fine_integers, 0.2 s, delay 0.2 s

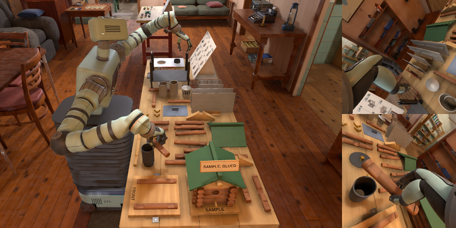R 388 -449 162, -3 2 -100, 78 62 -1, 20, tips 13 23 104, 18 55 105, 4 56 105. L 531 229 331, 0 0 -100, -96 26 0, 33, tips 13 -17 105, 18 -62 105, 4 -62 105. Base. Camera 446 -1180 836, 0 82 -58, 100 0 0
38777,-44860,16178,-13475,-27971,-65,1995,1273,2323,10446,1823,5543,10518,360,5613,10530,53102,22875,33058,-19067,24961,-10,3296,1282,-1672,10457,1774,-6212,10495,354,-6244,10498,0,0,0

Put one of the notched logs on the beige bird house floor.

43150,-54727,12438,-18969,-24146,773,477,1375,3530,10144,1723,4792,10317,379,5287,10419,53109,22875,33054,-19070,24963,2,3346,1237,-1608,10382,1769,-6234,10479,355,-6262,10504,-2,-7,0
